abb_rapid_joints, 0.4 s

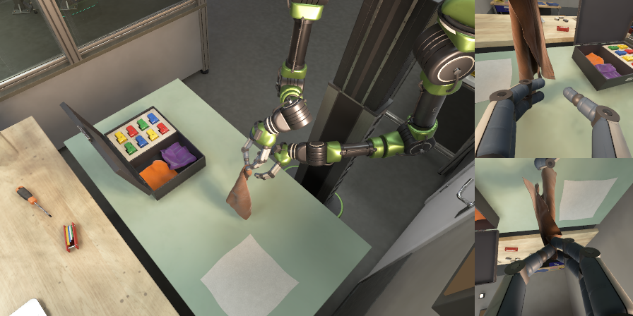R joints -40 3 122 -53 -109 -66, 500 -25 1197, 61 14 -78, -12 99 8, 0, tips 0 -6 146, 12 4 147, -12 5 148. L joints -38 -23 108 55 -30 48, 424 -51 1050, 83 -30 -47, -34 -94 0, 28, tips 0 23 145, 12 -22 147, -12 -22 146. Torso joints 841. Base. Camera 928 346 2084, -39 -39 -83, -74 67 3
T_ROB_R: MoveAbsJ [-40.4,3.3,122.1,-52.8,-108.6,-66.2], vmax, fine, tool0;
T_ROB_R: g_MoveTo 0.0;
T_ROB_R: Set_thumb [0.0,-5.7,146.0];
T_ROB_R: Set_index [11.5,4.0,147.0];
T_ROB_R: Set_middle [-11.5,4.9,147.8];
T_ROB_L: MoveAbsJ [-37.6,-22.7,107.7,54.9,-29.6,47.8], vmax, fine, tool0;
T_ROB_L: g_MoveTo 28.2;
T_ROB_L: Set_thumb [0.0,23.2,145.0];
T_ROB_L: Set_index [11.5,-22.1,146.5];
T_ROB_L: Set_middle [-11.5,-22.2,146.5];
Set_torso [840.7];
Set_base [0.0,0.0,0.0];

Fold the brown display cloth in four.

T_ROB_R: Set_thumb [0.0,3.0,142.0];
T_ROB_R: Set_index [11.5,-3.2,143.8];
T_ROB_R: Set_middle [-11.5,-3.3,144.2];
T_ROB_L: MoveAbsJ [-43.0,-20.4,106.5,38.8,-22.8,68.2], vmax, fine, tool0;
T_ROB_L: g_MoveTo 39.5;
T_ROB_L: Set_thumb [0.0,28.6,145.1];
T_ROB_L: Set_index [11.5,-27.6,146.5];
T_ROB_L: Set_middle [-11.5,-27.6,146.5];
Set_base [-0.1,0.0,0.0];
